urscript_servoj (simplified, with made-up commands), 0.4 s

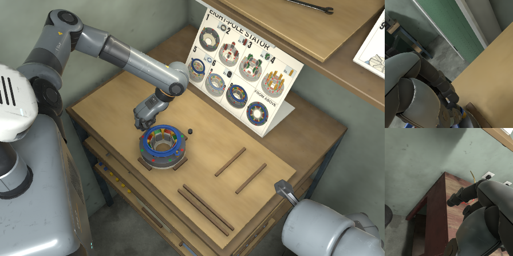R joints 62 84 -34 104 -100 82 -145, 555 -243 494, 0 0 -100, 100 0 0, 71, tips 17 -13 122, 29 105 124, 6 44 75, -13 40 67. L joints 28 80 -58 103 102 -93 -140, 335 410 97, -6 0 -100, 97 25 -6, 6, tips 17 -33 123, 24 -57 125, 6 -55 124, -14 -43 56. Torso joints 861. Base. Camera 241 -392 1200, 17 55 -82, 95 -31 -1
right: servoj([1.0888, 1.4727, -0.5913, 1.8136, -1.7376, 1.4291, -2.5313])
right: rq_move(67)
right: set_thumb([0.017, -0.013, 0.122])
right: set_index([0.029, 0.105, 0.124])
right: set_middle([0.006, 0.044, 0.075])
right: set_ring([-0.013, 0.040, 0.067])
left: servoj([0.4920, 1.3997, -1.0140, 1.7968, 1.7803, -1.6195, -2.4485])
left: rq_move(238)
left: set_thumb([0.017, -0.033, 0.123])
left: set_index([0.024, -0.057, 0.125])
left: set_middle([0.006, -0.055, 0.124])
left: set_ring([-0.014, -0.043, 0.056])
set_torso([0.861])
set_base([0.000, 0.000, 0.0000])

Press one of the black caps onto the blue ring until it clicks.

right: servoj([1.0942, 1.4655, -0.5945, 1.8106, -1.7424, 1.4332, -2.5297])
right: set_index([0.029, 0.105, 0.123])
right: set_ring([-0.013, 0.040, 0.068])
left: servoj([0.4835, 1.3660, -1.0302, 1.7716, 1.7435, -1.6011, -2.4435])
left: rq_move(255)
left: set_thumb([0.019, -0.053, 0.116])
left: set_index([0.023, -0.045, 0.121])
left: set_middle([0.006, -0.047, 0.120])
left: set_ring([-0.013, -0.043, 0.056])
set_base([0.000, 0.000, 0.0003])
